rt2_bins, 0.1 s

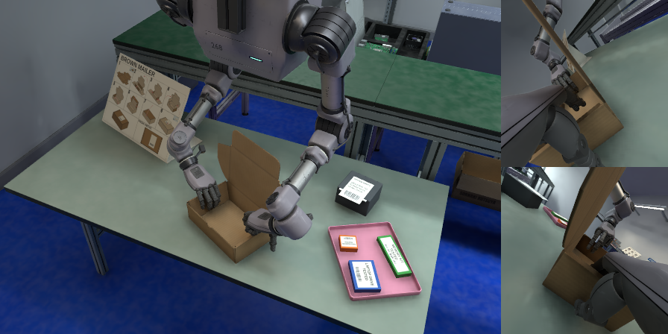R 112 -91 28, 8 27 -96, 25 92 28, 21, tips 16 31 122, 22 66 124, 5 68 124, -13 71 121, -32 66 110. L 157 137 50, 0 -18 -98, 27 94 -18, 96, tips 15 12 123, 26 -105 125, 5 -106 125, -11 -38 68, -27 -37 60. Base. Camera 948 609 1112, -64 -41 -65, -56 83 1

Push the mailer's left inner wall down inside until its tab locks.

0 128 128 128 128 128 128 249 127 129 128 128 128 128 128 127 128 128 128 128 128 127 128 128 128 128 128 128 128 0 128 128 128 128 128 128 128 128 128 128 129 130 128 128 128 128 128 128
